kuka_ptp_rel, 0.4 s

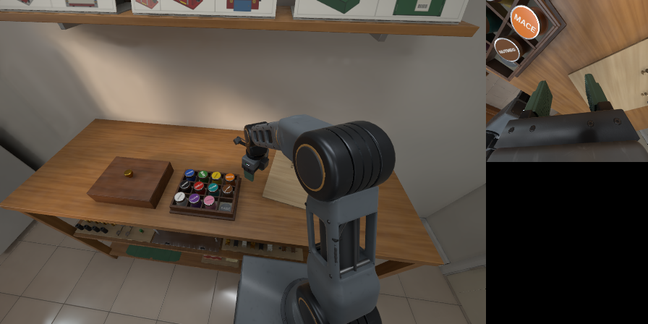R joints -25 24 105 0 51 -35, 464 188 1011, 0 0 -100, 86 -51 0, 57. Torso joints 543. Base. Camera 18 177 1569, 66 8 -75, 13 -99 0

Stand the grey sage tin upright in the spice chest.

PTP_REL {A1 11.89, A2 1.15, A3 -1.67, A4 0.05, A5 0.64, A6 -0.81}
